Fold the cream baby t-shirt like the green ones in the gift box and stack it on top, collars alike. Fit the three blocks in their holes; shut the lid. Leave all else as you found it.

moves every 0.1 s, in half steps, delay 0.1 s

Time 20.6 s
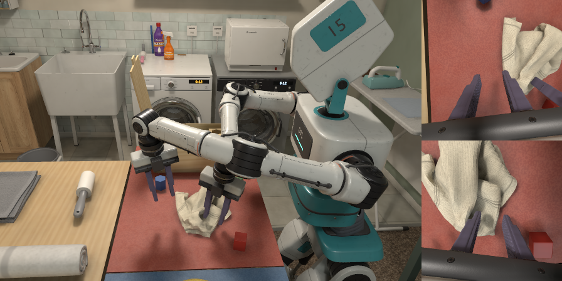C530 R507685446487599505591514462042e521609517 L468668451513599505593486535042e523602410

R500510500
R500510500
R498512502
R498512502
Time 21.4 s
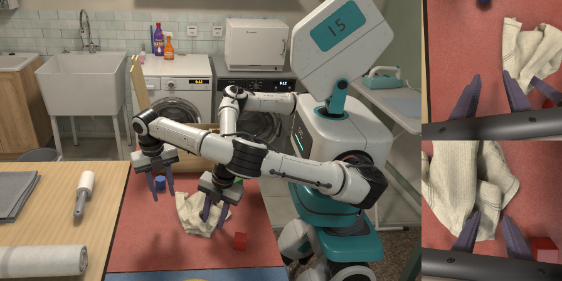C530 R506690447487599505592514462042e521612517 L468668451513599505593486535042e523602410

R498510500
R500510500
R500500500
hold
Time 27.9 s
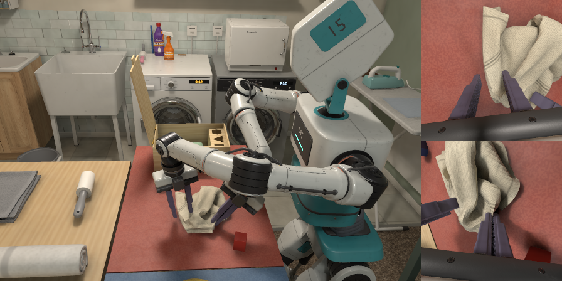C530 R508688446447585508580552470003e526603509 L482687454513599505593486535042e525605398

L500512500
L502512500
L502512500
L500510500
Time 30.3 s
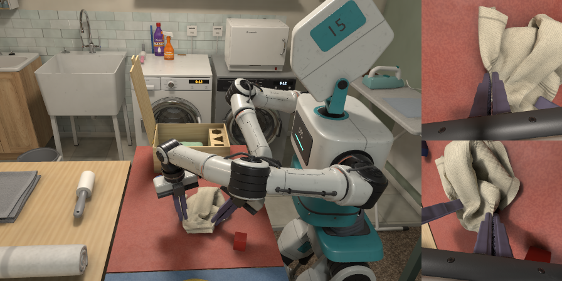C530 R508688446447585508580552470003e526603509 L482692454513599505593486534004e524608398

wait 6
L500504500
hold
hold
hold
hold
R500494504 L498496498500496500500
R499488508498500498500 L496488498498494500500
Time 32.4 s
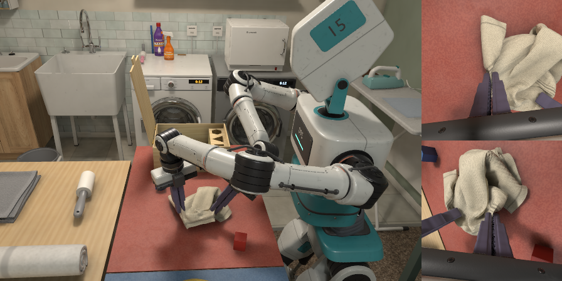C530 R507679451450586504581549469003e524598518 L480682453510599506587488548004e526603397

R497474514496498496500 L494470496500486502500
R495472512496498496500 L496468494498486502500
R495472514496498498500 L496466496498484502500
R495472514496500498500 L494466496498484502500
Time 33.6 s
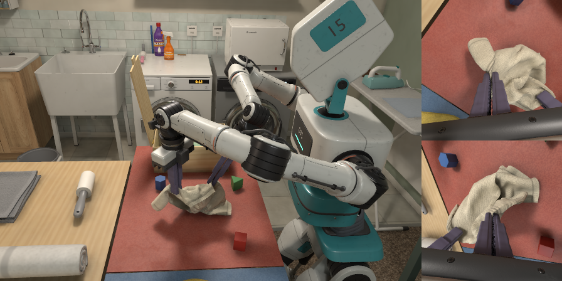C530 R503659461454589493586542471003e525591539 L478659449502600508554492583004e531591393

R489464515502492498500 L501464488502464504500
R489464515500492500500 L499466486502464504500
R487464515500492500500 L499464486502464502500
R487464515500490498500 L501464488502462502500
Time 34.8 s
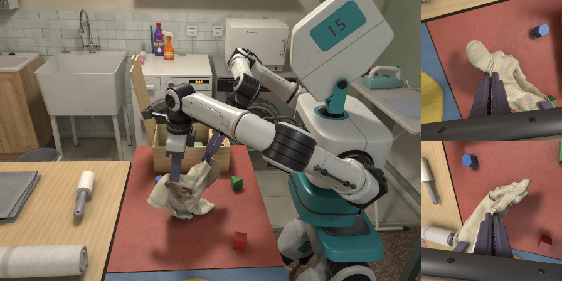C530 R498644467457590488590541483003e528587550 L478644443492599511503490599004e540580386

R498498502500498500500 L500498498500498500500
R494484504500494500500 L500486494500484502500
R489472509500492498500 L499472490502468504500
R487464511500492498500 L501466490502462504500
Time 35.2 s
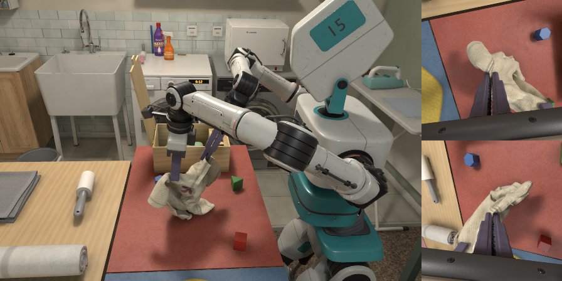C530 R497641468458590487590541486003e528587551 L478642442490599510495489599004e541580386

R485466509500490500500 L499464490504464504500e522474500
R483466509502490502500 L499466492506466504500
R483466509502490502500 L498466494508466505500
R483468507502490504500 L498468494511466507500
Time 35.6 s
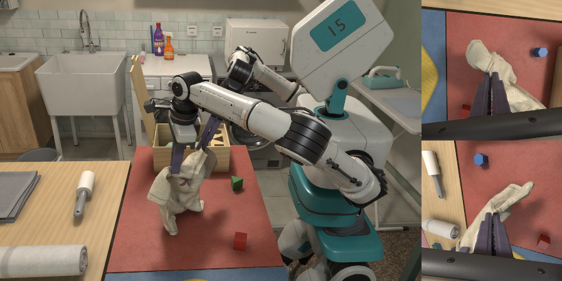C530 R494634470459590484591540492003e529587554 L478634440484598511468485594004e546575385

R481470508502490506500 L498468494513468507500
R480468506502490506500 L498468494513470507500
R480468506502492504500 L498470496512470505500
R478470506502492504500e508488501 L498472496510470505500
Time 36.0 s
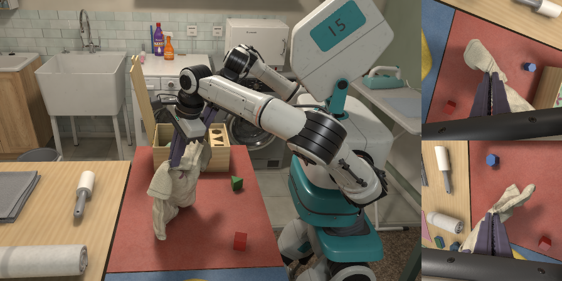C530 R489627471457589482590544500003e530585555 L477627439476596515448474581004e551572382

R478472506502490506500 L496472494511472507500
R478474506502490506500 L498472494511472507500
R478474504502492504500 L498472496510472505500
R478474504502492504500 L496474496510474505500
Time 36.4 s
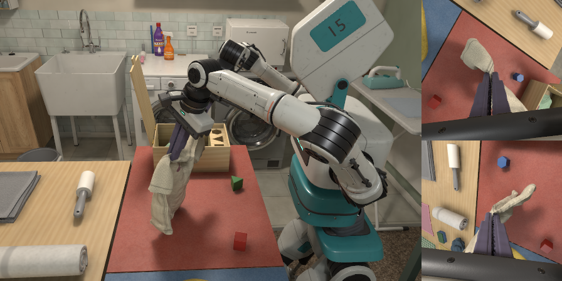C530 R485621473455587481588546507003e532584556 L477621438468593516433465566004e555569380

R478474504502492504500 L496474496510474505500
R478476504502492504500 L498476496510474505500
R480478502502492504500 L498478496508476505500e509500491
R480478502502492504500 L498480496508478505500e505502492
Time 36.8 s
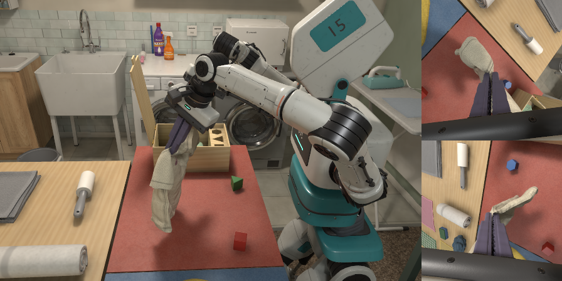C530 R480615473455587480587548513003e532583554 L476616437461591516423458548004e559567379

R480480502502492504500 L498480496508478505500
R482482501502494504500 L498478496508480505500
R482482501502494504500 L498480498508480503500e506498498
R482482499502494504500 L498484498506480504500e498504494
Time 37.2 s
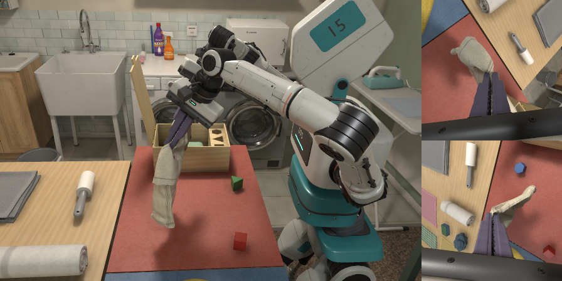C530 R476611474454586479584550519003e532582553 L475611436455588515418452533004e561566378

R482484501500494504500 L496486498506482504500
R484486501500496502500 L498486498506484504500
R486488501502496502500 L498486498506486504500
R488488499502496502500 L498488498504486504500
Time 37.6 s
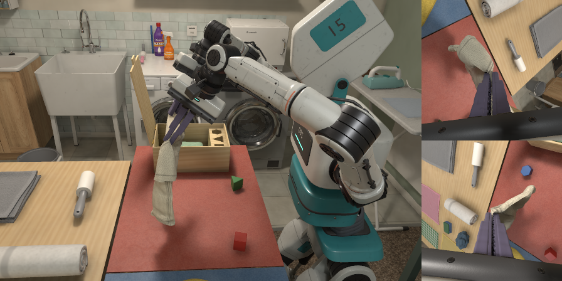C530 R472607474453585477583551522003e532582552 L475608436451586513416449519004e562566377

R488488499502496502500 L498488498504488502500
L500492500504492502500
hold
R500500500 L500500500500500500500
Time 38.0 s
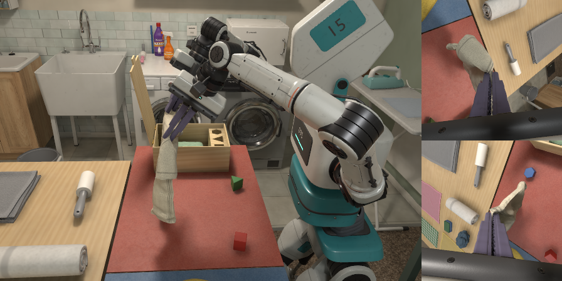C530 R470605474453585477582552525003e532581550 L474606436448585512416447511004e563565378

L500500500
hold
hold
hold
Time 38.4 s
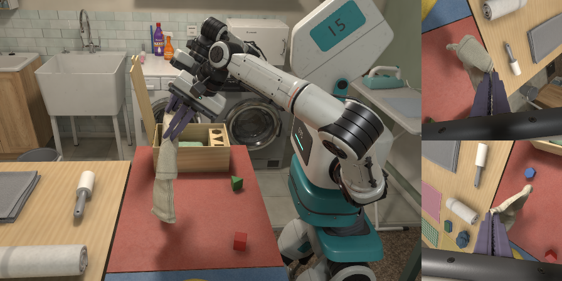C530 R470605474453585477582552525003e532581550 L474606436448585512416447512004e563565378

hold
hold
hold
hold
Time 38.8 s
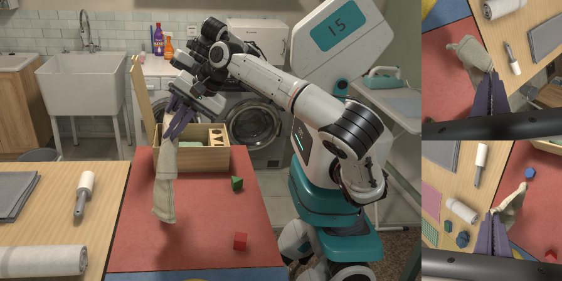C530 R470605474453585477582552525003e532581550 L474606436448585512416447512004e563565377

hold
hold
hold
hold
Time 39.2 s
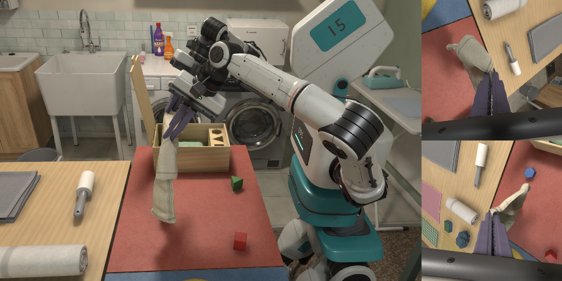C530 R470605474453585477582552525003e532581550 L474606436448585512416447512004e563565377

hold
hold
R490500499498500502500 L490500499500500502500
R478500498498500506500 L478502496500500504500
R470502496498500506500 L469502494500498506500
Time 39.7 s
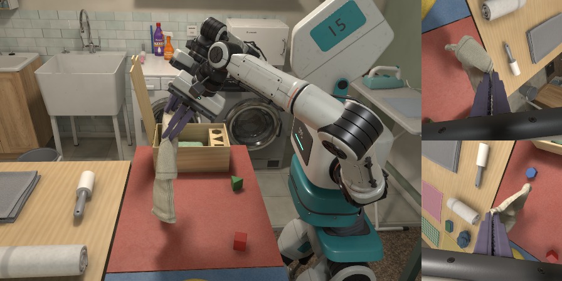C530 R469605473452584477581553524003e532581550 L473606436448584512416446512004e563565378

R465504495499500508500 L465502493501498508500
R461502495497500510500 L461502493501500510500
R457500493497500510500 L457502493501500510500
R453502494497500510500 L453502492501500512500
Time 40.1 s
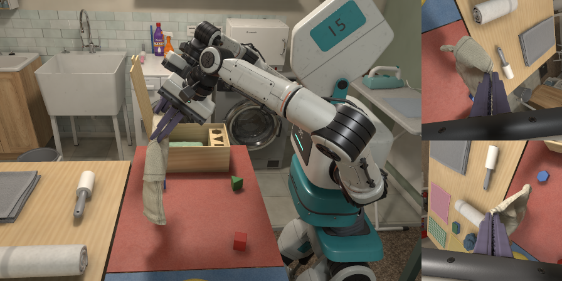C530 R461606472447581475578558523003e530583549 L465606434443581513420442511004e560567378

R449504494497502512500 L451502490499500512500
R447502494497502512500 L449502490501498512500
R445500494497500512500 L447500492501498514500
R445502492497500512500 L445502490501500514500
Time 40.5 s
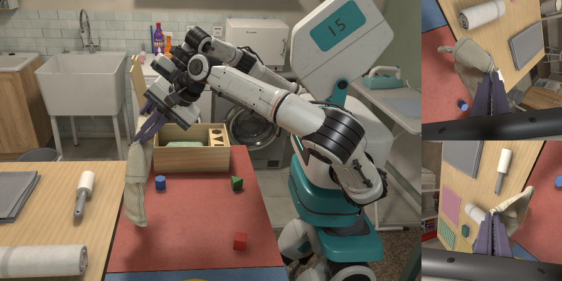C530 R450606471440576474573565521003e528585546 L454607432436576512425435511004e556569379

R445502492497500514500 L443502490501500514500
R443502492497500514500 L443502490501498514500e483508511
R445502494495502512500 L447500490501498514500e485506511
R447502494495502512500 L449500490501500512500
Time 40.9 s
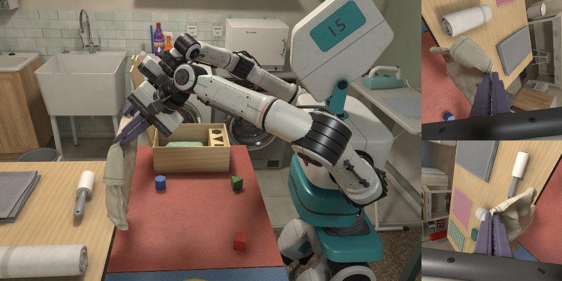C530 R437607469434569472567572520003e526588542 L442607430429569512431428510004e552571380

R449500494497500512500 L451502492501500512500
R451502494497500512500 L453502492499500512500
R456500496497502510500 L455500492499500512500
R462500497499502510500 L459500493501498510500
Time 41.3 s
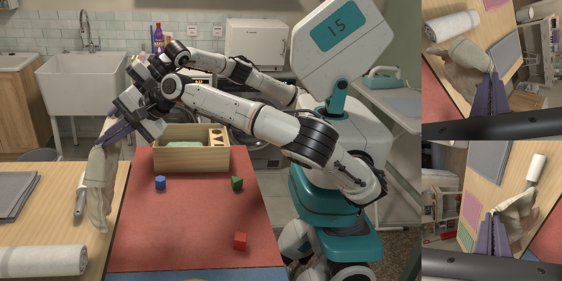C530 R427608467428563470560578517003e525592538 L431608428423563513438422510004e548574382

R465502495499500508500 L465502493501498508500
R470502496499500508500 L471500494501500508500
R476500498498500506500 L475500494500500506500
R486498499498502504500
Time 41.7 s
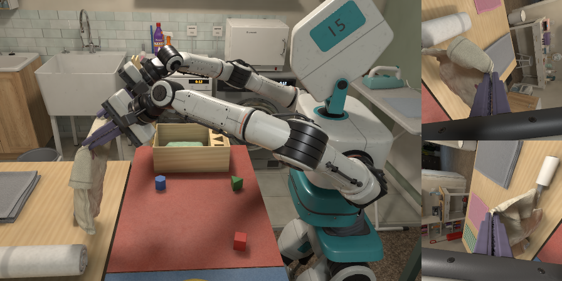C530 R419608466424558470556581517003e524594534 L424608427420558513442419509004e544577384

hold
L500498500
hold
hold
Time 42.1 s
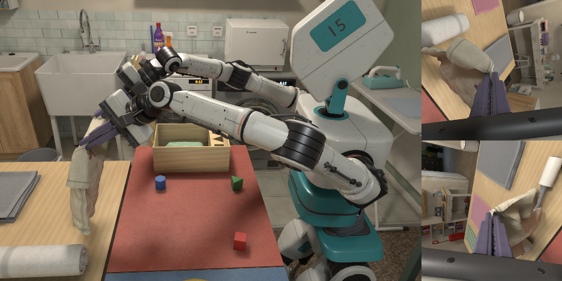C530 R418608466424557470555582516003e523594533 L423608427419558512443418509004e544578384

hold
R506508502 L506508500
R510516503502500498500 L512516501
R512520503 L514518501500500498500
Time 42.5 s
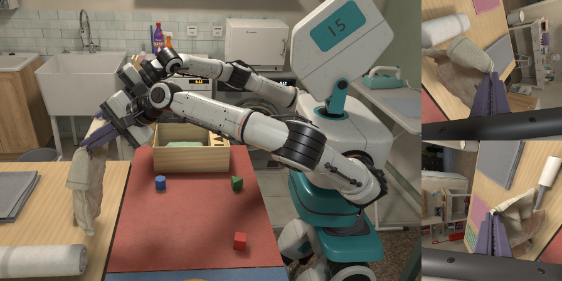C530 R419609467424557470555582516003e523595534 L423609427419558512443419509004e544578384

R516522501 L516520499
R516524503502500498500 L516522501500500498500
R518524503502500496500 L518524501500500498500e505508484
R520524502 L520524498500498498500e505510482
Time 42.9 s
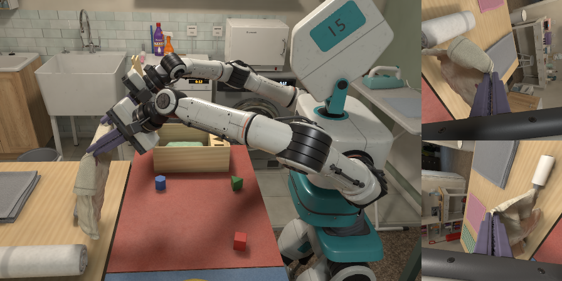C530 R422614467425559471557581517003e523596538 L427614427420559512442419510004e546577382

R520526502502500496500 L522526500500498496500e507504485
R522526504502500496500 L524526502e509498487
R526528504502500496500 L526528502500500496500
R528530504502500496500 L528528502500500496500
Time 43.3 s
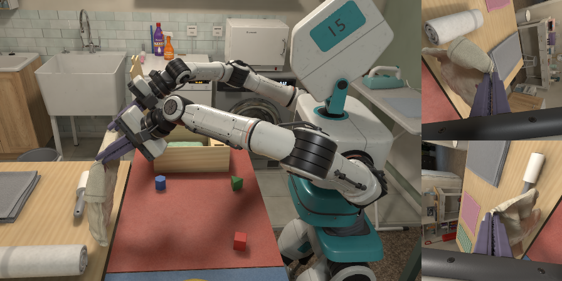C530 R427619467426561471559579517003e523596543 L432620427421561512440421509004e547578378

R531528506502500494500 L530528502500500494500e504514480
R533528505504500494500 L532528503500500494500
R534528503504500494500 L534530503500500494500
R537528505504500494500 L536528503500500494500
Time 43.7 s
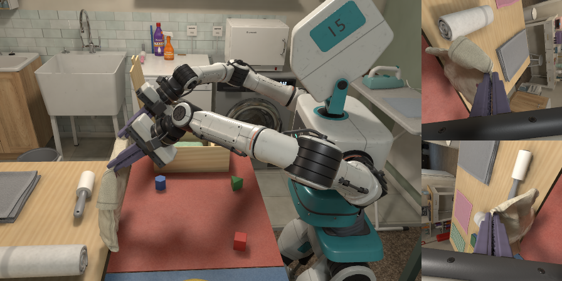C530 R434626468429564472562576519003e523597548 L439626428424564512437423509004e549580374

R541530505504500494500 L538528503497500492500
R543530505503500492500 L542530503497500492500
R543530505501500492500 L542530503499500492500
R543530505502500494500 L544530504499500492500
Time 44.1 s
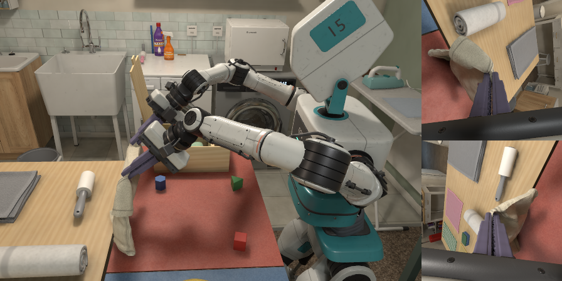C530 R443632469432568473565573520003e524598552 L447633429427568511433426510004e551580371

R543530507504500494500 L544530504499500492500e505514482
R545530506503500492500 L544532504497500492500e503516482
R544532504503500492500 L544534503497500492500
R544534504503502492500 L543532505499500492500
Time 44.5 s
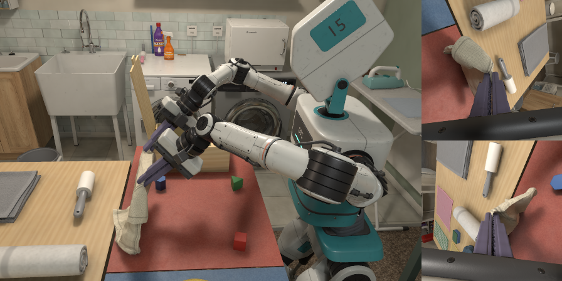C530 R453639470435572474569569522003e525598557 L457639430431572511429430511004e553582367

R543534507505502492500e505496508 L543532505499500492500
R541536507505500492500e505494508 L543536505497498490500
R543536507505500492500e502498506 L543536505495498490500
R543536507505500492500e500504504 L543536505495500490500
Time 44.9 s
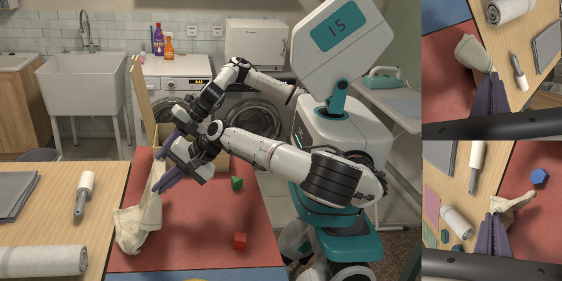C530 R462646472439576477572565523003e526598559 L467647431436576509425435511004e554583366

R541536507505502492500 L541538505497500490500e496510496
R539536507505502492500 L539538505497498490500e491518493
R539538507505500492500 L539536505497498490500e492514497
R539538507505500492500 L539536505497500490500
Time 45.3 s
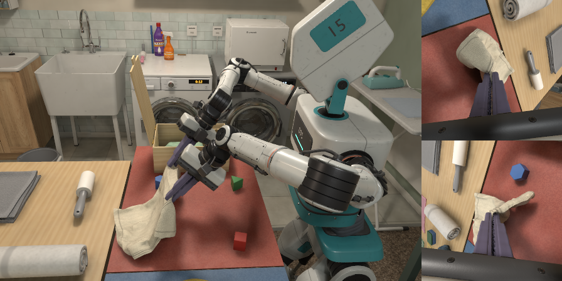C530 R471655473444580480576560525003e526599560 L475655433441580507421440512004e554585365

R539534507505502492500 L539536507497500492500
R537534505505502492500 L539536505495500492500
R537534505505500492500 L537536505495500490500
R535534507506500494500 L535534505497498490500
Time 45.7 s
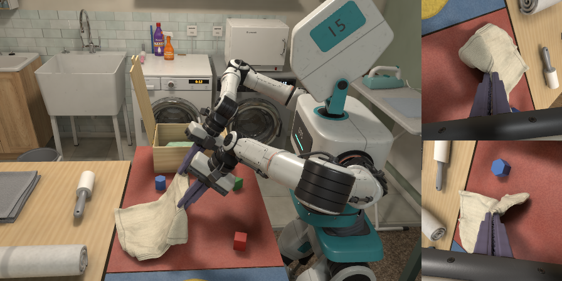C530 R479662474448584483580554527003e525601560 L484663434446584505417445514004e552586365

R533532507506500494500 L533532505497498492500
R533532505505500492500 L533532505497500492500e486520499
R531530506503502492500 L530530504497500492500e484522499
R528530504503502492500 L528530504497500492500
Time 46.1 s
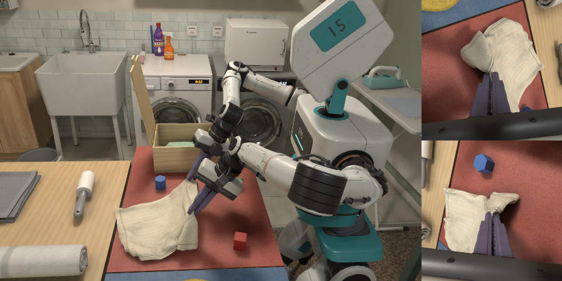C530 R487669476453587486583549528003e524602559 L491670435451587503414451514004e550588366

R529528506505500492500 L528528504497500492500
R528526504506500494500 L528528504497500492500
R526524504504500494500 L526524504497498492500
R524524504504500494500 L524524502497498492500
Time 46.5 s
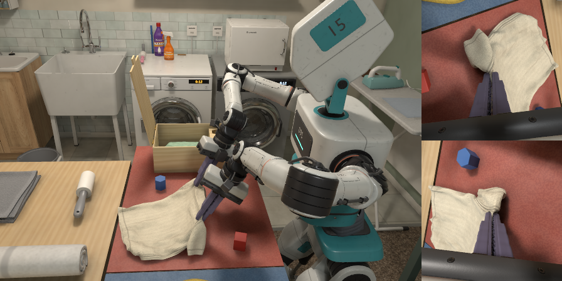C530 R493675476457590489585544529003e524604558 L497676436455589502412456515004e547590367

R520524504504502494500 L522522502497500492500
R520522504504502494500 L520520502498500494500
R520518504504500496500 L518520503500500494500e492516499
R516516503502500496500 L516518503e490534495
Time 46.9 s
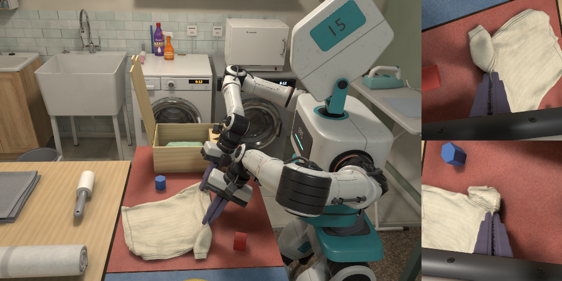C530 R498680477461592492587539530003e523606557 L502681437460592500409460515004e545591369

R514514501502500496500 L514514501498500496500e487540491
R508510501 L508508501e490526497
hold
L500500500
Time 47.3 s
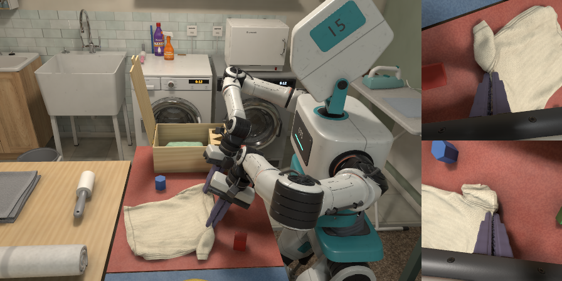C530 R500683478463593492588537530003e522607557 L504683437462592499409462516004e543598367

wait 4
R504504504 L502504502
R508508505 L506508504500504500500
R510510505 L510510503498506498500
R512512505 L512510503498506498500
